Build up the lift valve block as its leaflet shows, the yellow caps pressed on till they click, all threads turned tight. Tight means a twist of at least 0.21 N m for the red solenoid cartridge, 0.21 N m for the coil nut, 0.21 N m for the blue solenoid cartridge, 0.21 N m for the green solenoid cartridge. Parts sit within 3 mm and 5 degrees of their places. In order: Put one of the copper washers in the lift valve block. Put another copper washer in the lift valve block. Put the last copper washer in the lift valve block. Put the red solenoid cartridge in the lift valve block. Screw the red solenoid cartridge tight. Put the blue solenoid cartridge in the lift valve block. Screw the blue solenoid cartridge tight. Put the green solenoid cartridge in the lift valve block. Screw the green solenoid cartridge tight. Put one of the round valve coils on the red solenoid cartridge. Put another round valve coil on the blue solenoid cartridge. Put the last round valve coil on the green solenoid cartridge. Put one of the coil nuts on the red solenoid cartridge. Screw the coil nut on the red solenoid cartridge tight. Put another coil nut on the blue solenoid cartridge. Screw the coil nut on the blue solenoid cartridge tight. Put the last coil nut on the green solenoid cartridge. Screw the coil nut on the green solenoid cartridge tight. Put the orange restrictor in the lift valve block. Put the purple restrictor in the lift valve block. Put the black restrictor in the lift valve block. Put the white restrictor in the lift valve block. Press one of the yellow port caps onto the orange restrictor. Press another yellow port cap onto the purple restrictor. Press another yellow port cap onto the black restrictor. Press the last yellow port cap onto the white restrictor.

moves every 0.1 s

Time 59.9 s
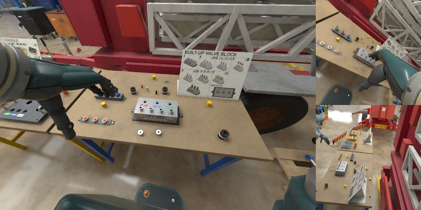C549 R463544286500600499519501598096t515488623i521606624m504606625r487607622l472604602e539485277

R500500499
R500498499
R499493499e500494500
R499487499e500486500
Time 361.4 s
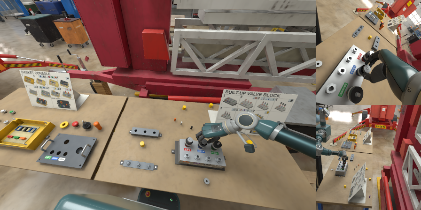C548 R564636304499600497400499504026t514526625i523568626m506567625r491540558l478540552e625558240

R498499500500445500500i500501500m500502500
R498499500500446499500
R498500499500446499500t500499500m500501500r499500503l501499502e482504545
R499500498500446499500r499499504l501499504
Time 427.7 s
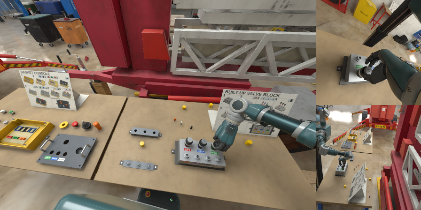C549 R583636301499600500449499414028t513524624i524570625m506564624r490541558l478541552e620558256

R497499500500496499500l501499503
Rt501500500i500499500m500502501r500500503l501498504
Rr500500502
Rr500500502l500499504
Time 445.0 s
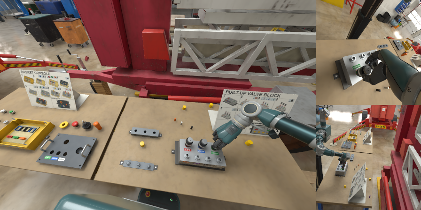C549 R583635301499600500416500446035t515522624i524571626m506572625r490540566l478539559e624558246

hold
hold
hold
R499500499
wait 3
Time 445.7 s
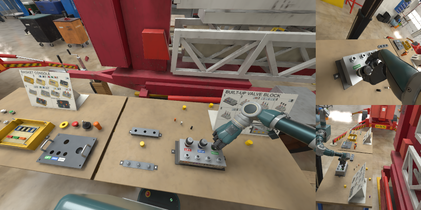C549 R583636301500600500416500446035t515522624i524571626m506572625r490540566l478539559e624558246

R499499499500491500500t500502500i500498500
R499499499500484500500t501507499i499495499m500497500r500500498l501500499
R499500500500488500500t500504500i500494499m500496500r501500500l501500500
R499500500t500503500i500495500m500496500r500500501
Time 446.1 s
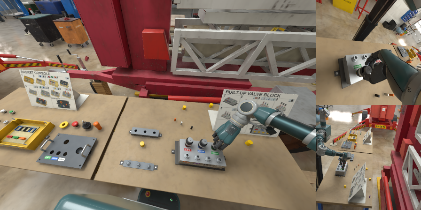C549 R583636301499600500425499434026t516526624i523566625m506569625r490540566l479539559e623558249

Rt499502500i500497500m500496500r500500501
Rt500503500i500496500m500496500
Rt500501500i500496500m500496500
Rt500498500i500496500m500496500
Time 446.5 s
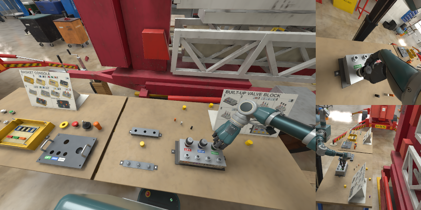C549 R583636301499600500425499434021t515527624i524561625m506565625r490540566l479539559e623558249

Ri500496500m500501500
Rt500499500i500496500
Ri500495500
Rt500506499i500498499m500497499r500500499
Rt501516496i498494497m500492497r500500497l500500498
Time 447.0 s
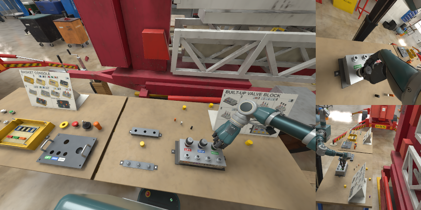C549 R583636301499600500425499434020t515527624i524558625m506565625r490540566l479539559e623558250

Rt502525492i497489495m499488495
Rt502519494i498491496m499490496r500500497l500500497
Ri499490497r500500497
Rr500500497l501501498
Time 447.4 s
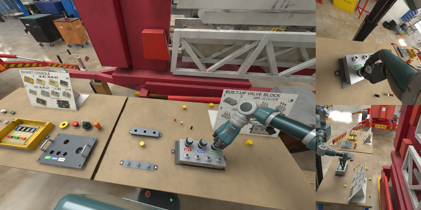C549 R583636301499600500425499434017t515529624i524558625m506564624r490540562l479540556e622558249

R498499499500501500500r500500497l501501498
R498499499500508500500r500500497l500501498e502497494
R498499499500515500500l500500498
R499499499500518500500t502522493i497490496m500489496r500501497l500500498
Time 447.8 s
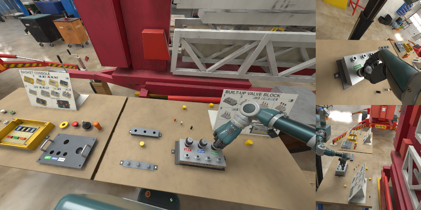C549 R583636301499600500416499445017t513529624i524556625m506564625r490540559l479540553e623558247

R498499500500518500500t504525491i497490495m500487495l500501498
R498499500501511500500t506527490i497489495m499485494
R498499501501504500500t508527490r499501499l500501499
Rt509528490
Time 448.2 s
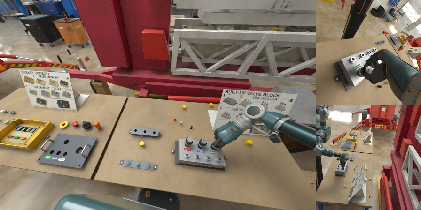C548 R583636301499600500410499457016t511529624i523555624m506565625r490541557l478542552e624558244

Rr500502499
R498499501500502500500
R499499501500508500500
R499499500501514500500
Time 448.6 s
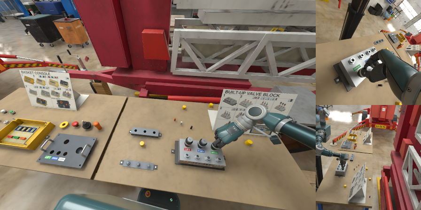C548 R583636300499600499407499464006t521537622i522553623m505565625r490543556l478542551e624558243

R499499502501511500500t499519492m500483492r499500500
Rt497513494i499491497m500484494
hold
R501499504i498489496
Rt496512495i498488495m499484494
R501499505t495504498i499495497m499490495r500499502l501499501
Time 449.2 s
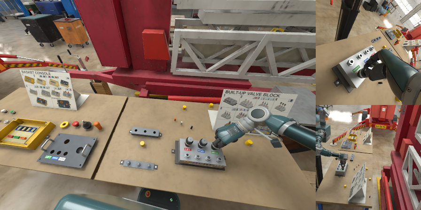C548 R583636300499600499405498470000t523546619i523554625m506562625r490543556l478542551e625558240

Rt493489503i500507500m500501499r500499504l501498505
Rt492478505i502515501m500508500r501497507l500499505
R500499505501500499500t491476505i501515501m500509500r500499507l500499503
R499500504501496499500t491479503m500507500l500500502
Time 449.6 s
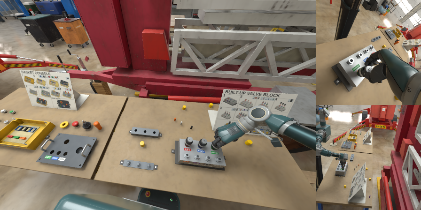C548 R583636301499600500405499470026t517527624i525567626m506570625r490540563l478540556e625558240

R498500500500493499500t497492501i499504500r500500502l500500502
R498499498500491500500t501500500m501500500r500500502
R499499498500491500500t501503500m500499500l500500502
R499499498500491500500t501503500e498499509
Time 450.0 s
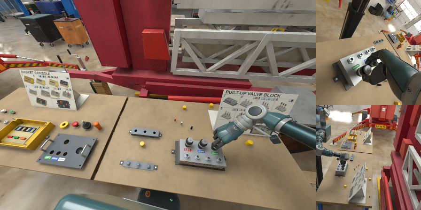C549 R583636301499600500409499459036t515521625i524571625m507572625r490540566l478540558e624558243

R499500499500491500500
R499500499500491499500l501499500
R499500499500492499500l501499500
R499499499500495500500
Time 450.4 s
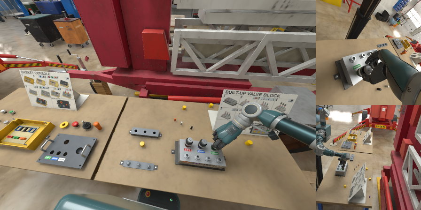C549 R583636301500600500415500448034t515522625i524571625m506572625r490540566l479539559e624558246

hold
hold
hold
R499499499500489499500m500499500
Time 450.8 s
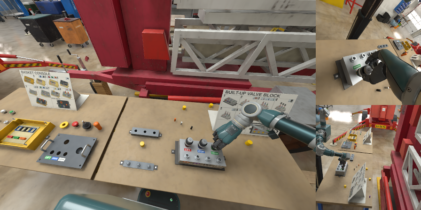C549 R583636301499600500417499445034t515522625i524571625m506572625r490540566l479539559e623558246

R499499499500479499500t500504500i500497500m500497500
R498499500500484500500t500506500i500495500m500495500
R498500500500494500500t500506500i500495500m500495500
Rt500506500i500494500m500495500
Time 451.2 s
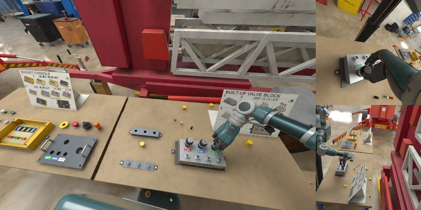C549 R583636301499600500429499430024t515527625i524566626m506566625r490540566l479539559e622559250

R499499498t500501500i500494500m500495500
Ri500494500m500495500
Rt500500499i500494500m500500499
Ri500494500m500501499
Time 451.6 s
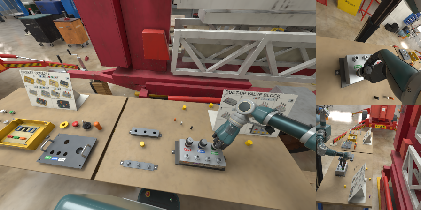C549 R583636301499600500429499430021t515526625i524559626m506565625r490540566l479539559e622559250

hold
Rt501514497i499495498m500493498r500500499
Rt502523494i498491496m500489497r500500497l500500497
Rt502520494l501500497
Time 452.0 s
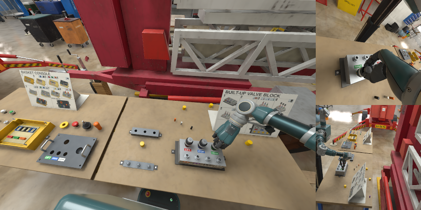C549 R583636301499600500429499430017t515529624i524557626m507564625r490540564l479539557e622559250

Rt502522493i498490496m499489496r500500497
Rr500500497l501501498
R498500499500501500500t502522492m499488495l500500498
R498500499500508500500t503525491i497489495m500487494r500500497l500500498
R498499500500515500500t503528490i497489495m500485494r500500497l500500498e503498491
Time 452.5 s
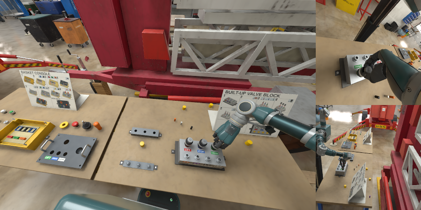C549 R583636301499600499425499433015t514530624i524556625m506564625r490540561l479539554e622559249

R498499500500518500500t504529489i497488495m499484493l500501498
R498499500501518500500t506529488i497489495r500501497l500501498
R498499500501512500500
Rt509529489m500482492l500501499
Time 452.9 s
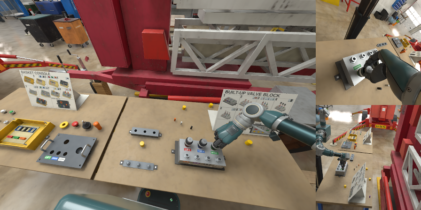C548 R583636301500600500412500452015t510530624i524554624m506565626r490541557l479540552e624558245

Rt510529489i498491496r500501499l500501499
hold
R498499501500502500500
R498499500500508500500t511529489i497490496m497482492r499501499
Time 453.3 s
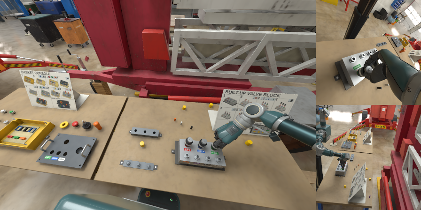C548 R583636301499600500412499453015t511530624i524555624m508565626r490542557l478541551e624558245

R498499500501514500500
R498499500501511500500
Rt497520491i498491496m499483493r500501500
Ri498489496
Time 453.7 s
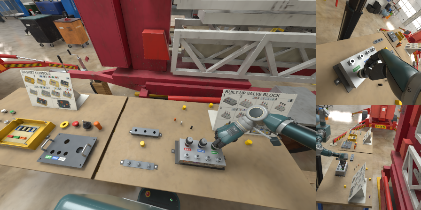C548 R583636300499600499407499464000t523548619i523554624m506561625r490542556l478542551e625558242

hold
Rt496511495m500486494
Rt495503499i498494497m500491496r500499502l500499501
R501499506t493487503i500506499m500502499r500497504l501499503
Rt492476505i500513500m500510500r500498508l501498507
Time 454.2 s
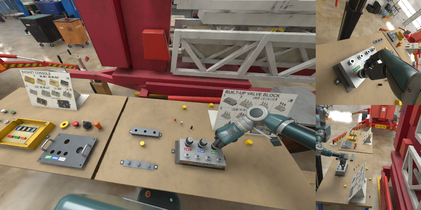C548 R583636300499600499406499465000t523548619i523558625m506562625r490541558l478541552e625558242

Rt491472506i501514501m500510501r500499507l500499504
R500499504501497500500t490474505i500510501m500508501
R498500501500494500500t495488501m500503500r500500502l500500502
R498499499500493499500t499499500m500500499l501499503
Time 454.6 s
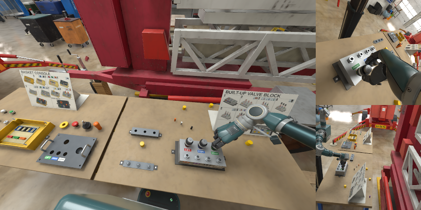C549 R583636301499600500408499461039t514518625i524571626m507573625r490540565l478539557e624558242

R499499498500493499500t501504500m500499500r500500501
R499499498500493500500t501504500
R499500499500493500500
R499499499500493500500e499496506
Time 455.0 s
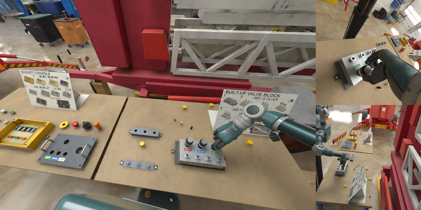C549 R583636301499600500412499452035t514522625i524571626m507572625r490540566l479539559e624558245

R498499499500494500500
R498499499500496500500
R499500499
hold
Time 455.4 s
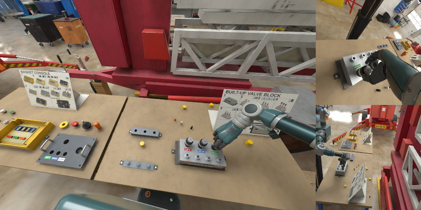C549 R583635301499600500416499446035t514522625i524571626m507572625r490540566l479539559e624557246

hold
R499499499500489499500t501501500m500499500
R499499499500479499500t501504500i500496500m500497500
R498499500500484500500t500506500i500494500m500495500
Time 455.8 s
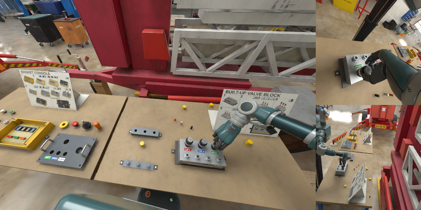C549 R583635301499600500427499432030t515524625i524569626m506570625r490540566l479539559e623557250

Rt500506500i500494500m500495500
Rt500506500i500494500m500495500
Rt500503500i500494500m500495500
Rt500500499i500493500m500499500
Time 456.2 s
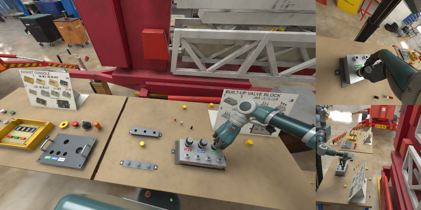C549 R583635301499600500428499430021t515528625i524561626m507565626r490540566l479539559e622557250

Ri500493499
Ri500493499
Rt501508499i499497499m500495499
R499500500t502520495i498493497m499490496r500500497l500501498
Rt502524493i498491496m499489495l501500497
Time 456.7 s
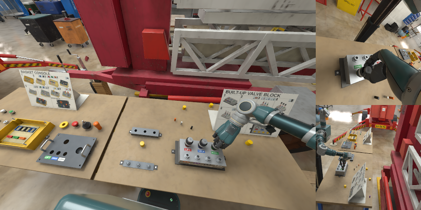C549 R583635301499600500428499430017t515529624i524558626m506564626r490540565l479539559e622557251

Rt502522493i498490496m499489495r500500497l501500497
Rt502524492i498489496m500487495r500500497l501501497
Rt503526490i497488495m500485494r500500497l501500497
R498499500500501500500t503529489i497487495m500484493r500500497l500500498
